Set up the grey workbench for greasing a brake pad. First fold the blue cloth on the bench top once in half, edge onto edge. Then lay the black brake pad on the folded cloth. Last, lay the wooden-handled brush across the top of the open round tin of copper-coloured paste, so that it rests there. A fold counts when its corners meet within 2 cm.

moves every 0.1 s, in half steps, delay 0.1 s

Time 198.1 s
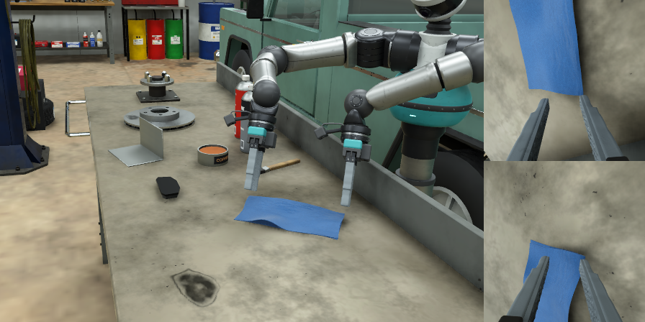C520 R512625532487590458526544586042e525562625 L565626514488590458526544586042e633544531

R478476506499510499495 L499466501507500499500
R454462514497524497500 L500438500514500495500
R429458523499536496486 L503416500522500494500
R406468530499548496500e497482500 L517402501526500493500
R396484534496554496488e499490499 L537408502529500490500
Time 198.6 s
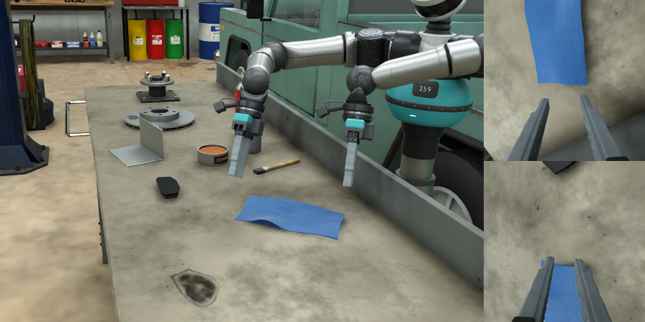C520 R499617536481590460544544578026e524560626 L565611514491595469527532591042e636539530

R392494535496556496500e500494492 L568434504529500490500
R390500536496558496490 L595462504527500492500
R393502534496558496500 L606482502526500493500
R398508533497556497493 L602490503522500494500
R421530528499544499500 L576496504516500494500
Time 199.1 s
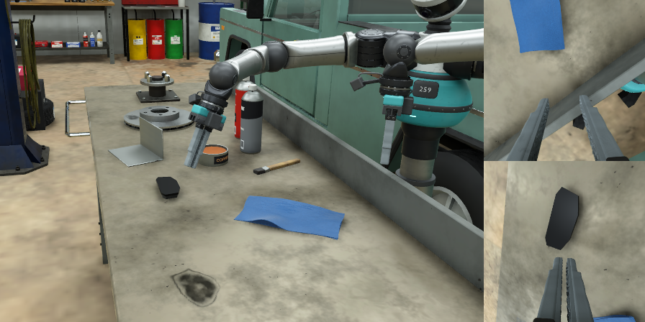C520 R468617546466590473581543539000e525559619 L589598515498600495529505596042e657532522

R445548520499530499500 L548498503510500496500
R471550510500516500500 L523500501
R489538502 L507502499501500499500
R497520500
R499508501
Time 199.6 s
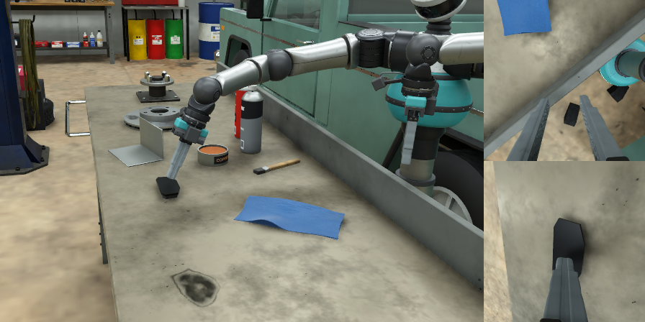C520 R460627549463590478587542527000e527563612 L596597515499600500529500596042e663532521

hold
hold
R500506500 L500500500
R500514500
R501520499
R501524499
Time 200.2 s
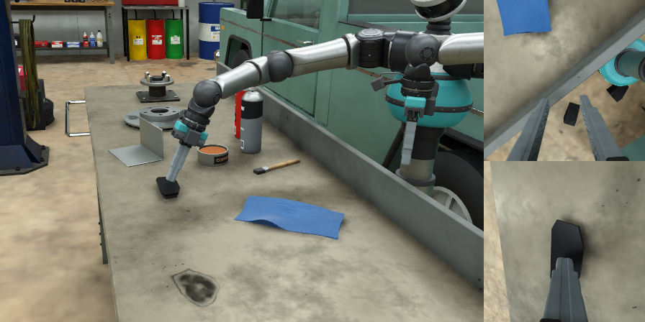C520 R460629549463590478586542527000e528564612 L596598515499600500529500596042e663532521

R500522500
R500520500
R504518502502500496500
R512516505503500492500
R526516511508500488500
